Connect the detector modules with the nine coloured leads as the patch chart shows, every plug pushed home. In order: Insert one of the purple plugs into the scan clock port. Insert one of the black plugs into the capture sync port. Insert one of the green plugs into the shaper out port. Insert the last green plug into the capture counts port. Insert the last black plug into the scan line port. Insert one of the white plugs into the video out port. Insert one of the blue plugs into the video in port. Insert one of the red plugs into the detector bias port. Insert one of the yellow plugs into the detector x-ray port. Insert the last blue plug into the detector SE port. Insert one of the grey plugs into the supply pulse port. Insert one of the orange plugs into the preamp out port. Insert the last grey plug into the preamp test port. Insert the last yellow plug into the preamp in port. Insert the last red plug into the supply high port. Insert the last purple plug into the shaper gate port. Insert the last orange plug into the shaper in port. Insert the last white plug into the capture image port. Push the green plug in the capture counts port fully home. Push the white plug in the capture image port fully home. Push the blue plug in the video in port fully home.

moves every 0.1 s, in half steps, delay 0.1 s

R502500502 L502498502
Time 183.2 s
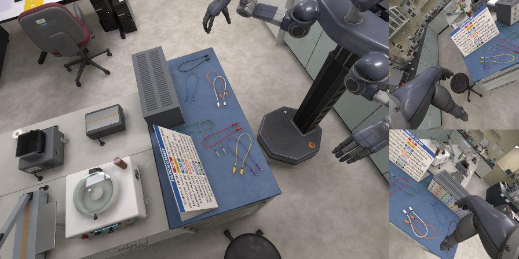C562 R505678484500600500409500459096t515488623i521606624m504606625r487607622l472604602e546691536 L610683323500600500591500541096t515512623i521394624m504394625r487393622l472396602e687687338

Rm500498500
Ri498500500m500481499r500489501l500498501
Ri496500500m500456485r500458494l502476507
Ri495500500m502445462r502437467l506446496
Rm502459456r503449447l507439468
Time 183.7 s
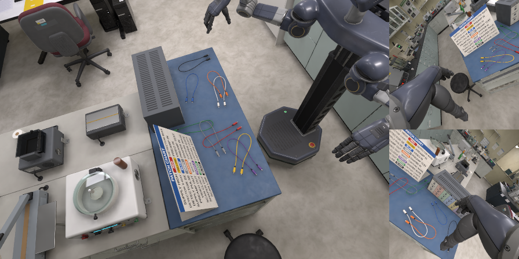C562 R505678484500600500409500459086t515488623i518605624m504572617r487577620l473589608e546691536 L610683323500600500591500541096t515512623i521394624m504394625r487393622l472396602e687687338

Ri498500500m502482469r502477457l505461455
Rl501488464
Rm500499494r500500496l500500486
Rt500501500i500499500m500500495r500500495l500501494
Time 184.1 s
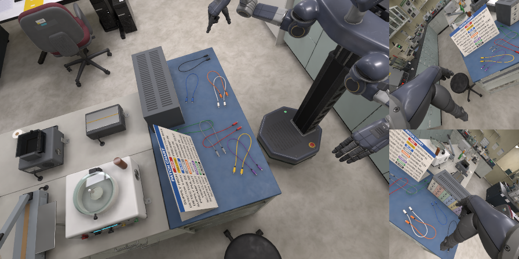C562 R505678484500600500409500459072t515488623i516605624m506543579r490540571l478538564e546691536 L610683323500600500591500541096t515512623i521394624m504394625r487393622l472396602e687687338

R504506499t500509501i500491501e503504507
R509516495498500500500t500513501i500489501e509506518
R514538490494500499500t500514499i499485495e518514534
R519562483492500497500t500512493i500486489e528522548
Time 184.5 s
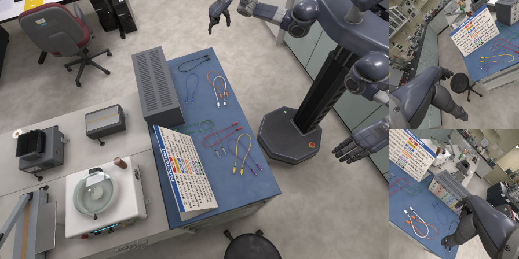C562 R506681483500600499409500459056t515498624i516595625m506544574r490540567l478539560e547691537 L610683323500600500591500541096t515512623i521394624m504394625r487393622l472396602e687687338

R525582476491500494500t500513486i501486483e537524555
R529596471487500494500t500511485i501489488e541530556
R532604467485500493500t501512489i501490494e531550542
R534606467485500493500t501512495i501490499e522574524
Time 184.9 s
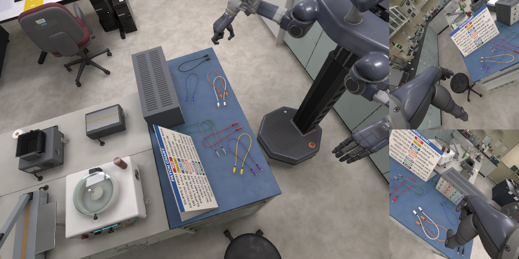C562 R512700477504600492409500459030t516514610i516576608m506544574r490540566l478539560e555697549 L610682323500600500591500541096t515512623i521394624m504394625r487393622l472396602e687687338

R532606467485500493500t501509498i500494500e517588509
R530602467485500495500t501508499i501495500e523590508
R530598469487500496500t500498499i501498499l501500499e521594494
R529588475490500496500t500503498i501492496m500500498r500501498l501501498e522590488
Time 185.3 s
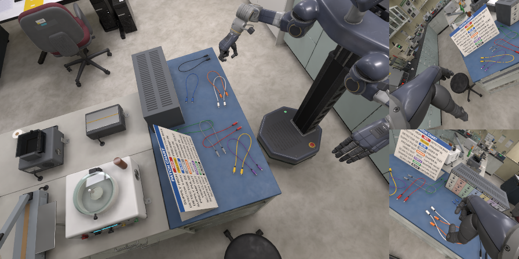C562 R519724469509598480409500459015t517526607i517568608m506544574r490540566l478539560e560714552 L610683323500600500591500541096t515512623i521394624m504394625r487393622l472396602e687687337

R522568479494498497500t501500500i500498500m500500501r500501500l501500500e520562491
R515544486t501502500m500500501
R509522493498500500500i500499501m500500501l500500501
Rt500508498i501492497m500500498r500500498l500501498
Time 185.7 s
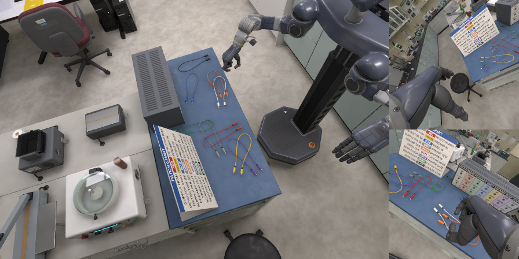C562 R523737464511597477409500458013t518526606i518565608m506543574r490540566l479539560e564728551 L610683323500600500591500541096t515512623i521394624m504394625r487393622l472396602e687687338

Rt500501500i500500499m500501500r500499500l500501500
Rt500500501i500503501m500500501l500500501
Ri499505502r500500501l500499501
hold
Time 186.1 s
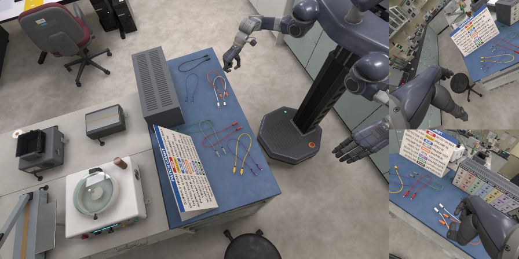C562 R523737464511597476409500458010t518529606i518565607m506544574r490540566l479539560e565730551 L610683323500600500591500541096t515512623i521394624m504394625r487393622l472396602e687687337

hold
R502498502
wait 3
Le487512492
Le467530480
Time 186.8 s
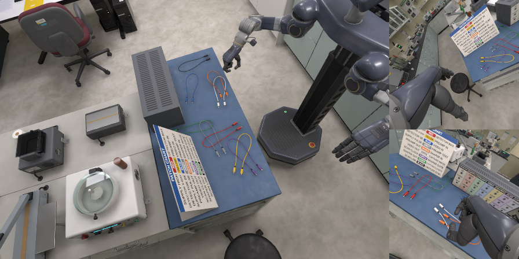C562 R523737464511597476409500458011t518528607i517566608m506543575r490540566l479539560e564729551 L610683323500600500591500541096t515512623i521394624m504394625r487393622l472396602e687687337

R502500502 Le453534476
Le449536477
Le464524486
hold
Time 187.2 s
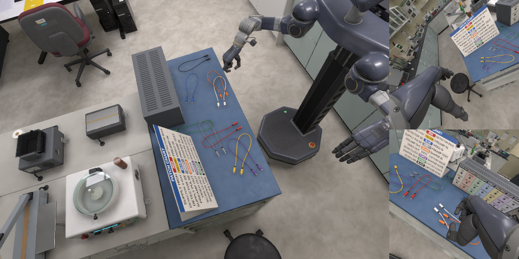C562 R523737465511597477409500459011t518528607i517566608m506543575r490540566l479539560e565730551 L610683323500600500591500541096t515512623i521394624m504394625r487393622l472396602e678694333

L504498503
hold
hold
hold
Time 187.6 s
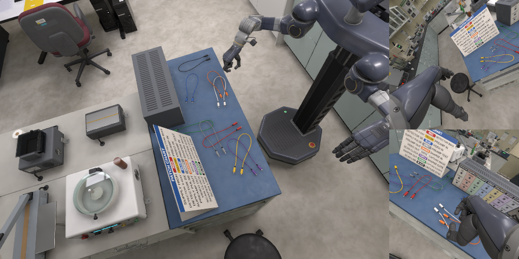C562 R523737465511597476409500459011t518528607i517566608m506543575r490540566l479539560e564730551 L610683323500600500591500541096t515512623i521394624m504394625r487393622l472396602e677695332

B503503499
B508510496
B516519493
B523528490
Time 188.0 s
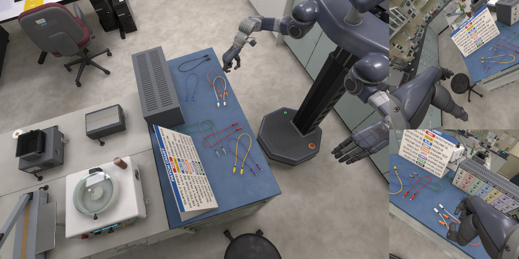C562 R522737463511596476409500459011t518528607i517566608m506543575r490540566l479539560e564730549 L608682321500600500592500540096t515512623i521394624m504394625r487393622l472396602e676695330

B530536488
B535542486
B539546484
B541548483
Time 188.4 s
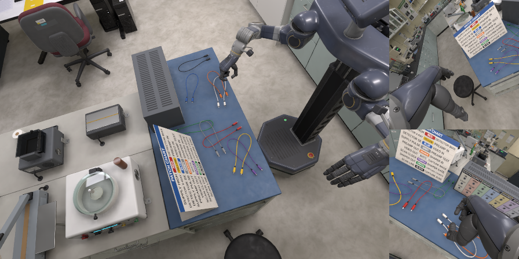C562 R516737446510597476407500463011t518528607i517566608m506543575r490540566l479539560e562730533 L596683301500600500593500537096t515512623i521394624m504394625r487393622l472396602e666695311

B541549483
B540548483
B538545484
B535541485
